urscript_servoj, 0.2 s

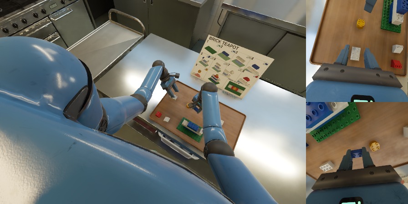R joints -27 34 55 0 -89 42, 573 33 905, 0 0 -100, 26 97 0, 31. L joints 15 30 55 37 -94 77, 592 212 913, 2 -62 -79, -100 -3 0, 46. Torso joints 787. Base. Camera 85 38 1696, 41 28 -87, 57 -82 0
servoj([-0.4680, 0.5941, 0.9591, -0.0006, -1.5484, 0.7300]) # right
rq_move(171) # right
servoj([0.2584, 0.5177, 0.9657, 0.6463, -1.6431, 1.3395]) # left
rq_move(130) # left
set_torso([0.787])
set_base([0.000, 0.000, 0.0000])

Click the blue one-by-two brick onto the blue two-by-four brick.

servoj([-0.5045, 0.5038, 1.1685, -0.0017, -1.6731, 1.0954]) # right
rq_move(254) # right
servoj([0.2584, 0.5182, 0.9647, 0.6460, -1.6424, 1.3392]) # left
set_base([0.000, 0.000, 0.0002])
